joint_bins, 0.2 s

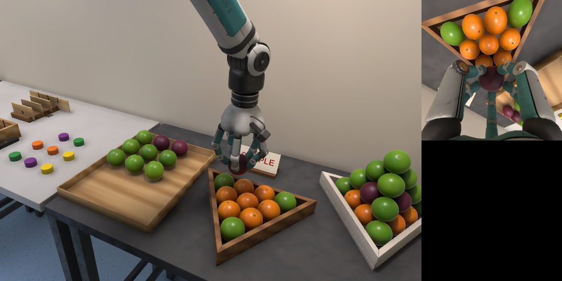R joints 2 57 82 1 41 -109, 674 -19 986, 0 1 -100, -29 96 0, 44, tips 0 -30 146, 30 -9 147, 18 25 146, -17 24 146, -29 -10 146. Torso joints 892. Base. Camera 194 -467 1404, 57 66 -49, 77 -64 4

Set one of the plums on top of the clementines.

143 125 133 128 126 113 47 128 128 128 128 128 128 128 128 128 128 128 128 128 128 128 128 128 128 128
